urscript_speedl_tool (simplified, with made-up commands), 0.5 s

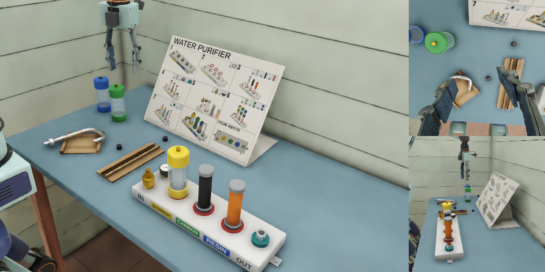R -229 390 1036, 1 100 0, 95 -1 -32, 70. Base. Camera 1471, 2 52 85, 100 -4 0

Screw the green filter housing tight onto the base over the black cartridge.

speedl(in_tool([0.132, -0.131, 0.099, 0.00, 0.01, -1.16]), a=5)
rq_move(125)
set_base([0.000, 0.000, 0.000])
